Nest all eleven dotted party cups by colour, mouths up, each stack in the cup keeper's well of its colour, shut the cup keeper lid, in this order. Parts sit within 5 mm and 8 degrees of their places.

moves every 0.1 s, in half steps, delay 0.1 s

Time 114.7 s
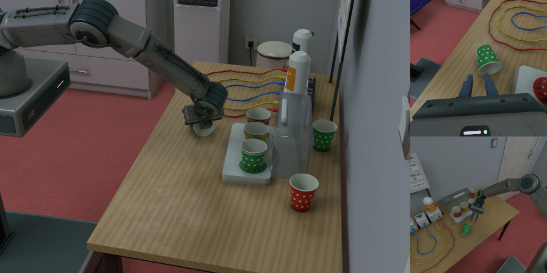C533 R495699585481572567596498529026e436602538

R491542536
R492534528
R496520518
R499510507e500510494
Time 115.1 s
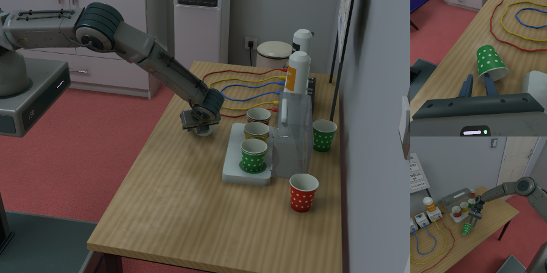C533 R493706591481572567596498529026e438606540

Re498506493
hold
R500500500500500500474
hold
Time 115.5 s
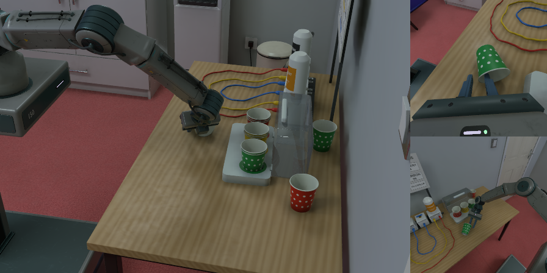C533 R493707592481572567596498529026e438607539

hold
hold
hold
hold
R500472497494498497500
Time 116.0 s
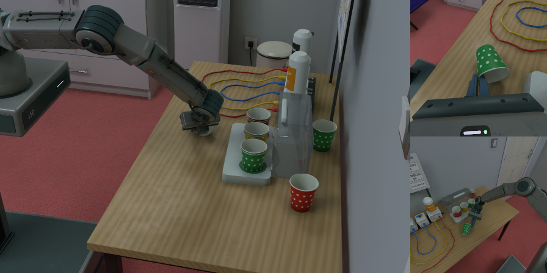C533 R493707592481572567596498529004e438607539

R501444493489494495500
R505430486479490491500
R511436474473488488500
R520440464468488484500
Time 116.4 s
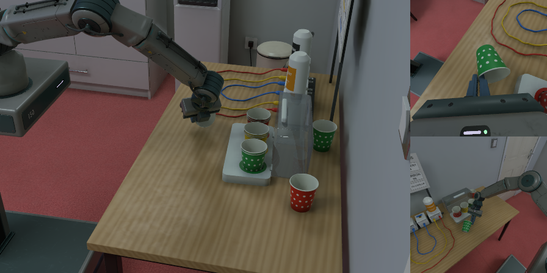C533 R494696590482580558594497534004e436597542

R523446458468486484500
R529450455468486484500
R531456453468486481500
R533460448470486480500
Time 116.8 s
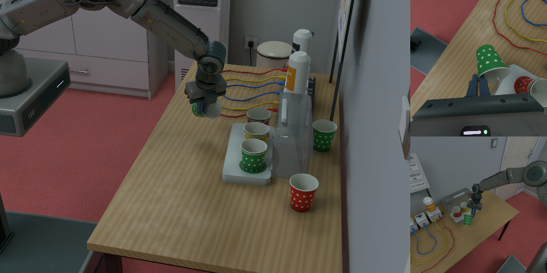C533 R500685581488592536589494544004e433583550

R534462447471484478500
R536464448471484478500
R537466447471486478500
R537468447473486477500
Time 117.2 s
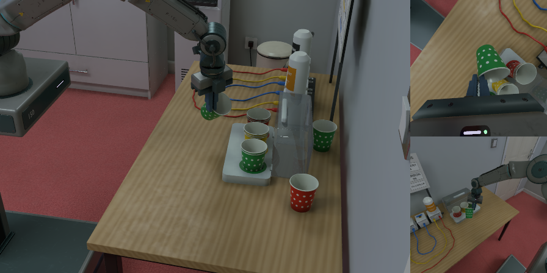C533 R507677569501599516582490556004e430575555

R537470447474484475500
R537470447474484475500
R537472447477484475500
R538476445477484475500
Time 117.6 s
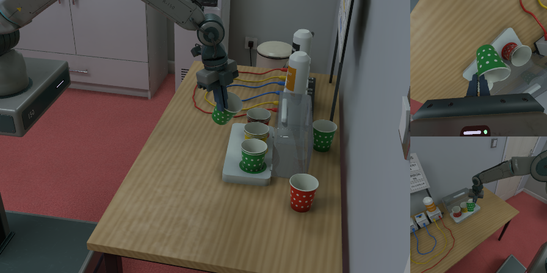C533 R517670557521598496572487568004e427569559

R538480445475484474500e490490499
R541484445477484472500e493492499
R541488445480484472500
R541500448481484471500
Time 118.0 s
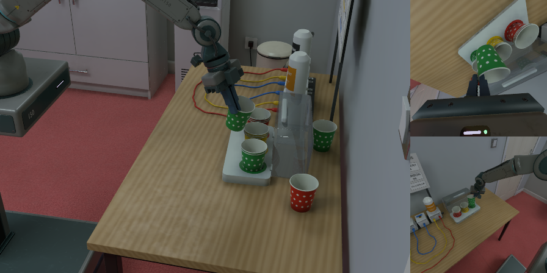C533 R524667546538591485562487577004e426568559

R540510452481484471500
R533518462484486476500
R523522473488490483500
R511516486494494489500
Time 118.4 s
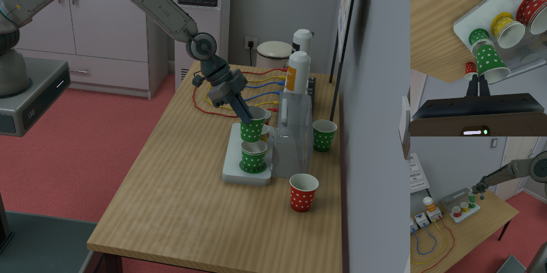C533 R532670537556581480550486585004e428570560

hold
hold
hold
R503520500
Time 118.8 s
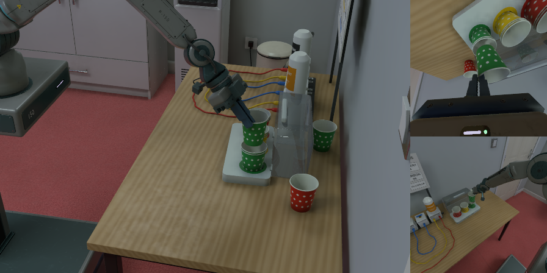C533 R533671536559578480548486586004e429571561

R503538500
R503552500
R503554500500500497500
R501556501
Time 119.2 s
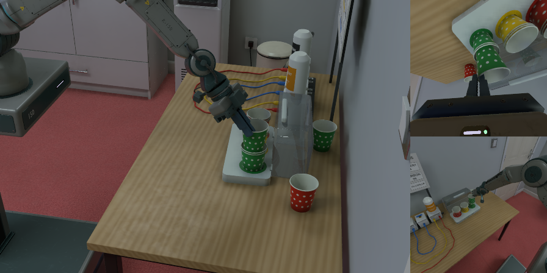C533 R533679536559578480548486586004e432575562

R500554500
R500542500
R499528499500500500512
R500514500
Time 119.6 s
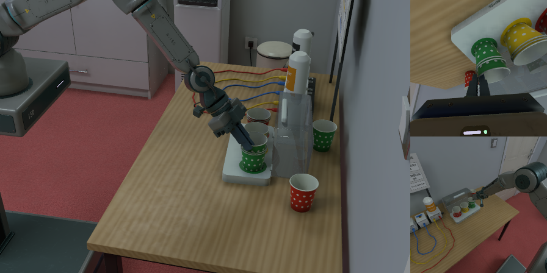C533 R534690536560577480548485586006e437582565

hold
hold
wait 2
R493474499
R481448493499502501505
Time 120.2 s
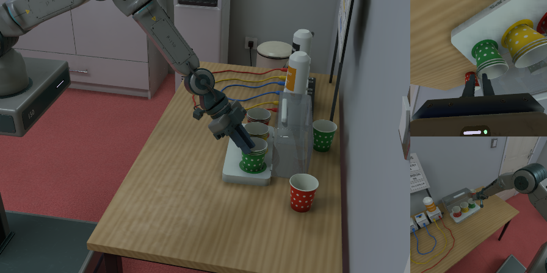C533 R533691536560577480548485586016e437583566

R464436480501506501500
R448448464503508503510
R435460444503510503500
R426468435500510503500
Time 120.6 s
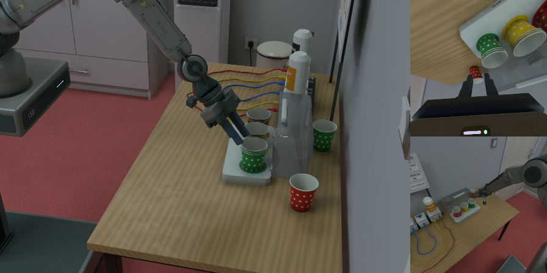C533 R527680532558578478551485585026e431573563

R422474431500510503500
R422480428503510503500
R422484426503510503500
R423488427503510503500
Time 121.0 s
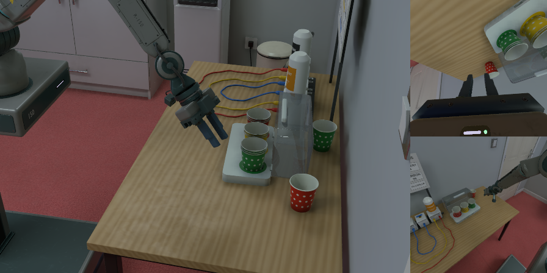C533 R509673515555580474559485580026e418562553

R423490430502512504500
R423492427502512504500
R422494426503510503500
R422494426503510503500
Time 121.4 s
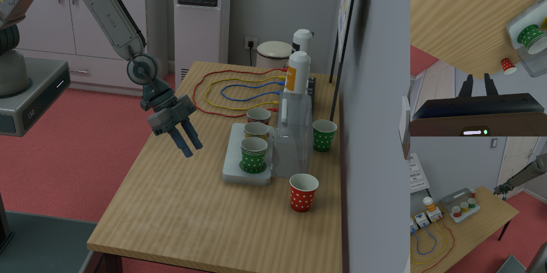C533 R494671501551581471565486575026e411558547

R422494426503510503500
R423494427503510503500
R422496426501510501500
R422498426501510501500
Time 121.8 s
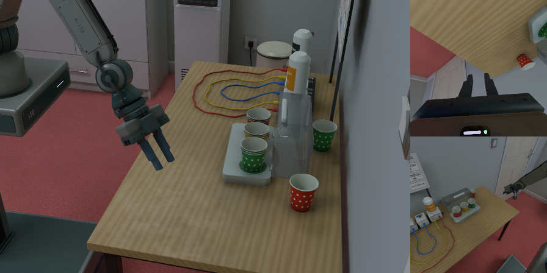C533 R476670483547583469571485569026e396556533

R423500427503512503500
R423502427503512503500
R425506428503510503500
R430510434501510501500e439516453
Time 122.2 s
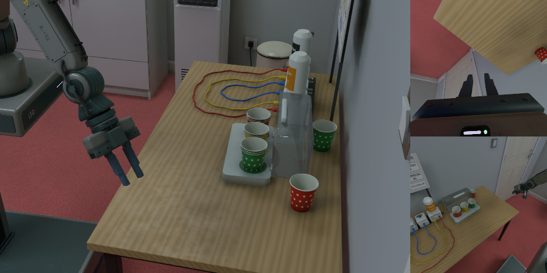C533 R462670469544584467576485563026e387556525

R449512452501508501500e460514467
R472512474
R491508492
R497504497
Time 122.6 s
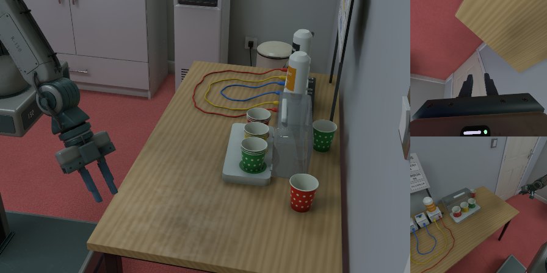C533 R451672459541585466579485559026e378559517

hold
hold
hold
hold
B503500502
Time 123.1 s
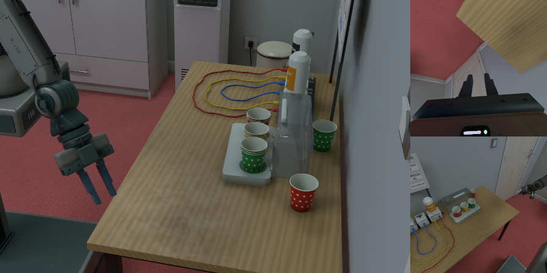C533 R450673458541585466579485559026e378559517

B511500508
B524500516
B536501525
R506502503 B547501533
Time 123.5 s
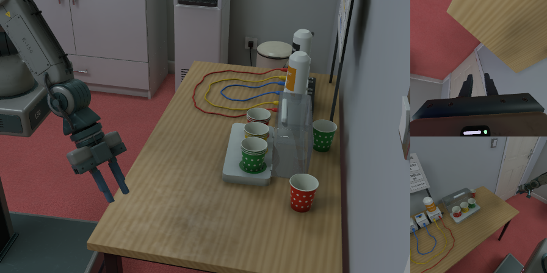C533 R460673461542584467577485561026e384559517

B555502538
B561502541
B565503543
B566503543
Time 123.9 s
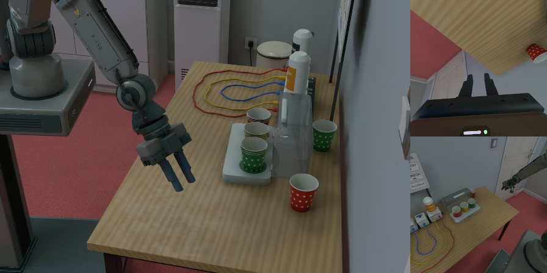C533 R498673473546585472570485570026e413559520

B564503542
B559502538
B552502534
B543501528
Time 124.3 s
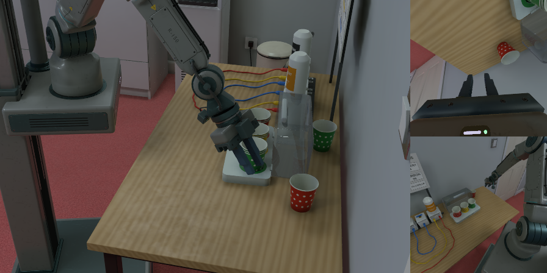C533 R536673491549585478561485578026e447559527

B532501521
B520501512
R497498497
hold
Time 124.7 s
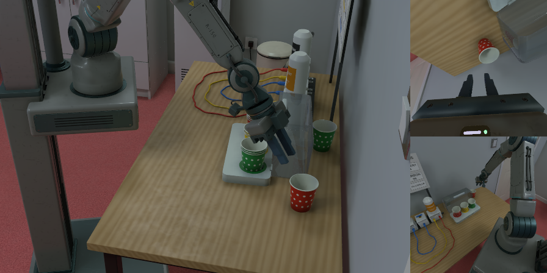C533 R554673500550585481556485581026e466559533

hold
hold
hold
hold
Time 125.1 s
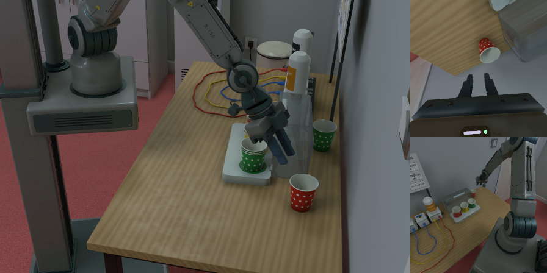C533 R553673499550585481557485581026e465559533

R497496500 B500500500
R494476500503504503500
R492462500503510506500
R501502501506514508500
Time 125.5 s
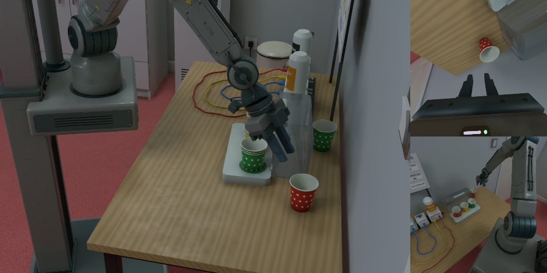C533 R552670499548585481558485580026e464559532

R519558507510516510500
R527576509510516510500
R522556512506512508500
R512526511503506506500
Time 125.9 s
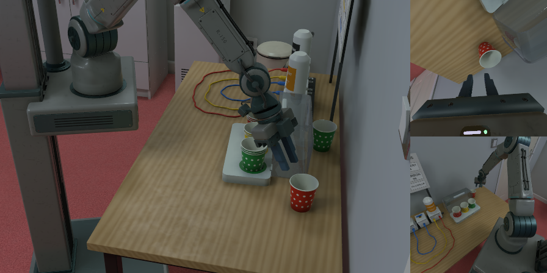C533 R555680501540590481568485572026e471563533

hold
R499502499
R499500501
R501502501
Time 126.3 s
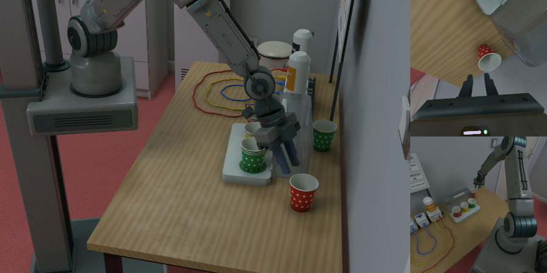C533 R556682502538591481569486571026e474565534

R504514498
R508530497501502499500
R513542498
R514546497
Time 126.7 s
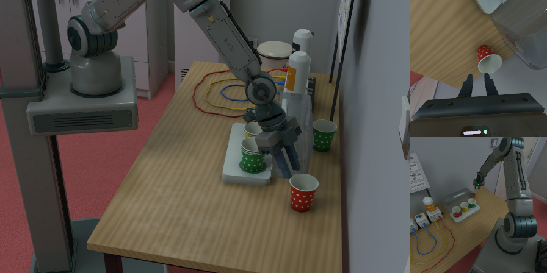C533 R557686502538590481570485570026e476567533

R515548495
R515546495
R511536497
R507524498
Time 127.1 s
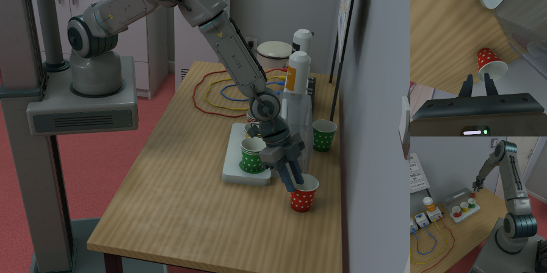C533 R561696501538590481570485570026e483575532

hold
hold
R500500500
R500500500500500500474
hold
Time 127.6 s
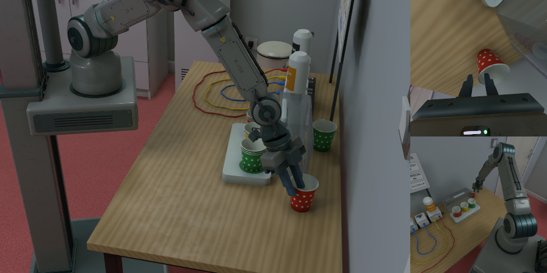C533 R561698501538590481570485570026e485577532

hold
R499500501
hold
hold
hold
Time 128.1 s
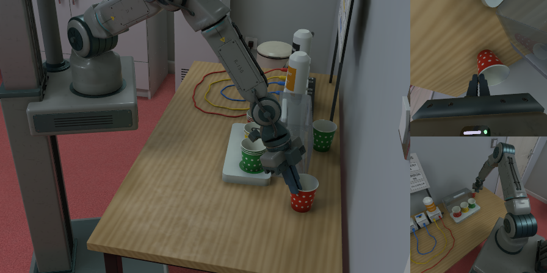C533 R561698501538590481570485570004e485577532

R499468499500496500500
R497434497500492500500
R493406496499484499500e430458469
R490400499499476501500
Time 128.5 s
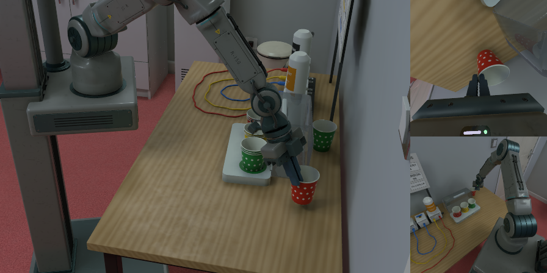C533 R561689501539590483567485573004e480573531

R489396500499470501500
R487396507500468500500
R484400520500468500500
R481406534499468501500
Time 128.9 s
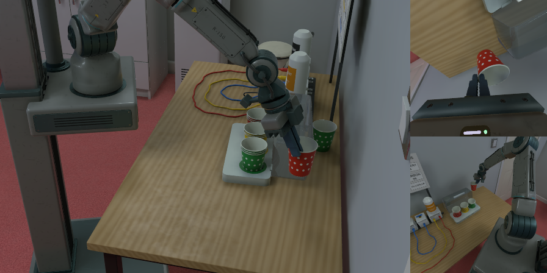C533 R558667501542590491550485586004e463565524

R479416554499468501500
R478430573500468503500
R474450588501468501500e456474511
R473470598501468501500e464478512
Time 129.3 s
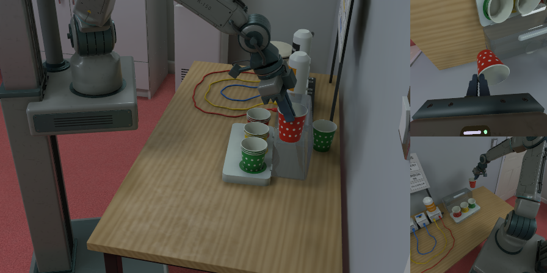C533 R553650514543590500529486595004e451558526

R474488602500468500500e473480513
R476500607500468500500e485484513
R477510608500468500500e493490510
R479516607500468500500
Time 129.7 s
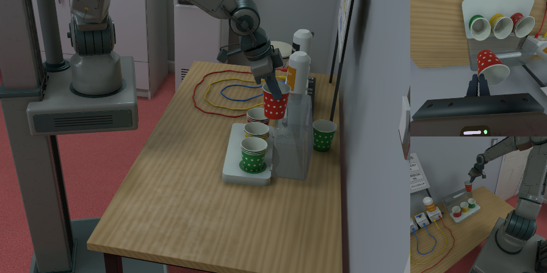C533 R548647536542590510506487599004e445553529

R483522605500466500500
R487530604501468501500
R493538601500468500500
R497548596500468500500
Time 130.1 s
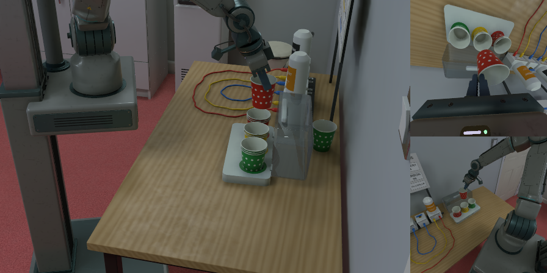C533 R544654560538590520479487597004e449552531

R505558588500468500500
R512564578500470500500
R514560558500474500500e562540490
R514548538500480500500e549538489
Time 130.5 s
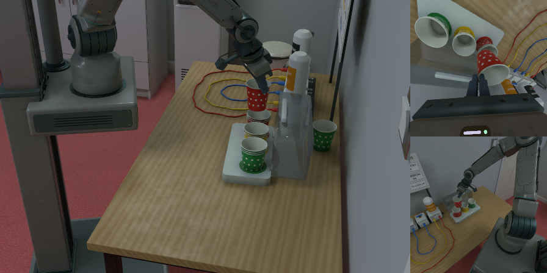C533 R545665576533590527460487591004e459557531

R509528517e527524492
Re508506500
hold
hold
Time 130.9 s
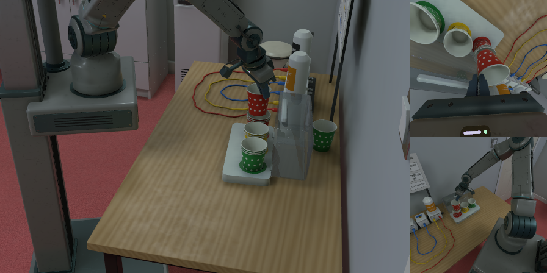C533 R546670579531590529455487588004e466562530

R503516503
R507534507503498500500
R507546507
R506552503501500501500
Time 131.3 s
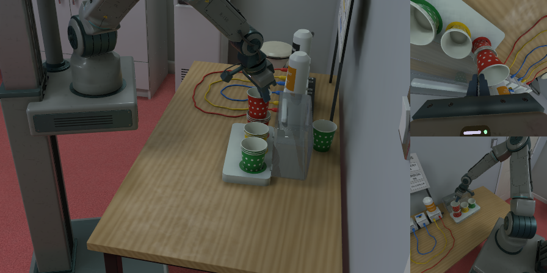C533 R547675580531590530454486588004e469564530

R501554501
R501552501
R500540500
R499526499500500500512
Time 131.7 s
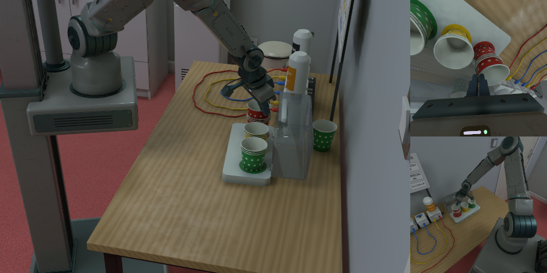C533 R548687580530590531454486588004e476569531

R499514499
hold
hold
hold
hold
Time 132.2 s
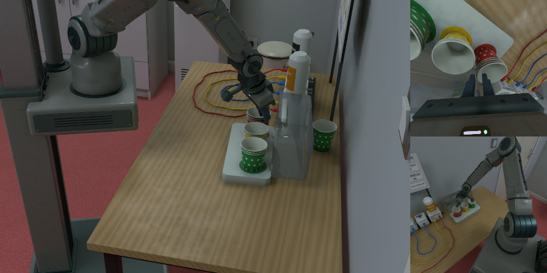C533 R548689580530590530454486588016e478570532

R498468496500502500500
R497436489497506503506
R497416483496512507500
R502414483496516513504e458464504
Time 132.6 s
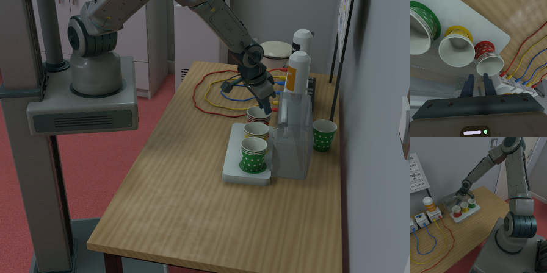C533 R547680579530591529457486589022e474567532

R522424480496518513500e476478505
R542442476496518513500
R566466474496518513500
R584488472496518516500
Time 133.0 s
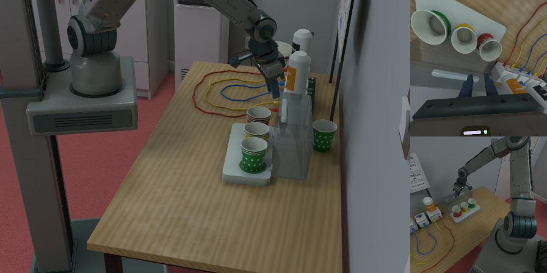C533 R553665574525594522471485594025e469561533

R593502472496520516500
R594508474498520514500
R591516477498520514500
R591528479499518513500e580578524
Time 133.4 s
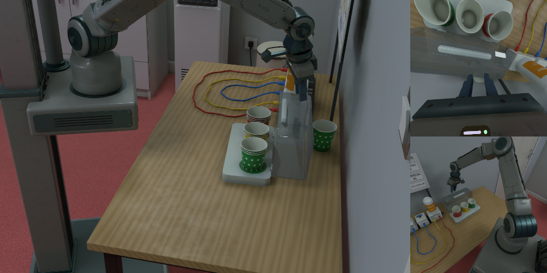C533 R573666569516597517486485598025e483570537

R586544491499512507500e576584525
R578558500499506504500
R558558506
R538548509
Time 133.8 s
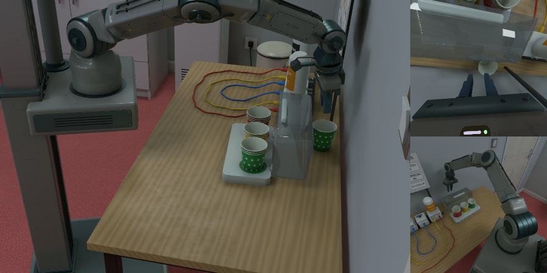C533 R590676568511598516494485599025e499588543

R517526505
hold
R501500499
hold
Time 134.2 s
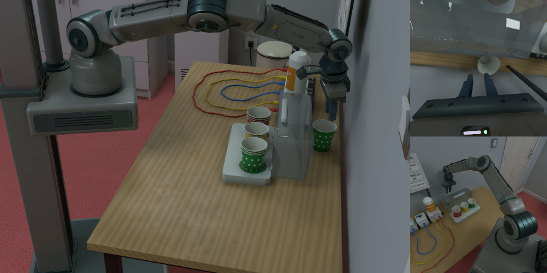C533 R593681569511598516494485599025e504595546

R500502500
R500516503
R499532504
R502544507
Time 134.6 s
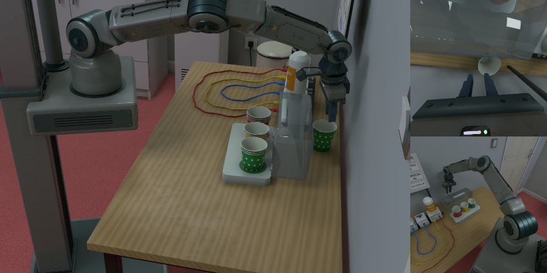C533 R593683569511598515494485599025e504595546

R502550507
R503552508
R503550508
R503540506
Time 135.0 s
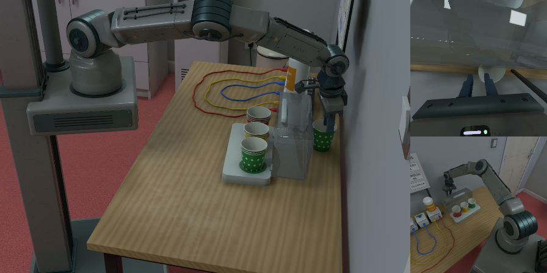C533 R593694570511598515494485599025e506601547

R503526503
R501512501
hold
hold
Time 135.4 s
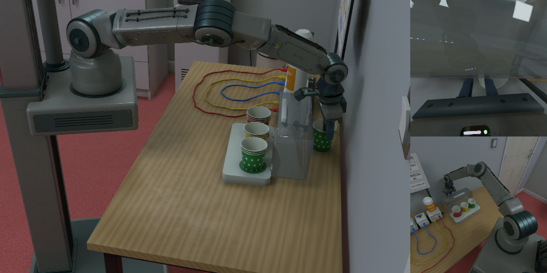C533 R594699571511598515494485599025e508605548

R500500500500500500475
hold
hold
hold
hold
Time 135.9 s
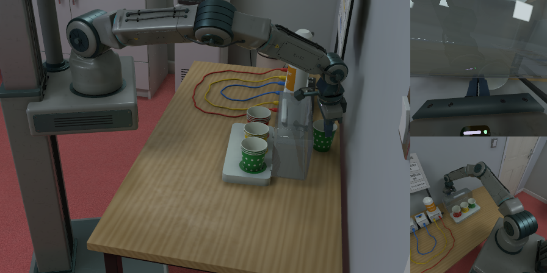C533 R594699571511598515494485599003e508605548

hold
R500468497500506500500e490482493
R500432494500512497500e484458490
R501402487500522497500
R500394483501532499500
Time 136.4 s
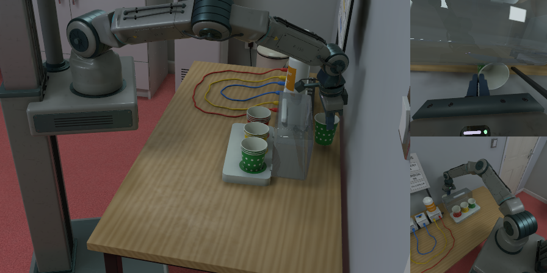C533 R594689570514598514500485599003e506600547

R497392480501536499500
R485392478501538499500
R467398474500538500500
R450406469500538500500e440414493
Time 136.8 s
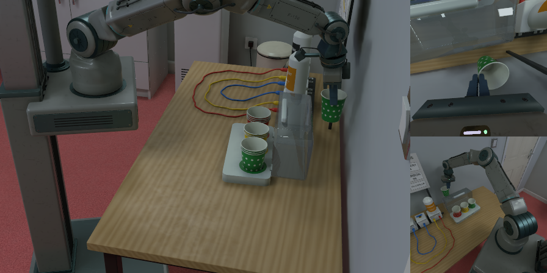C533 R592666566518598511526485595003e499584548

R430422469500538500500e428412492
R416438467500536500500e419412495
R403456468501536501500
R397470469503538503500
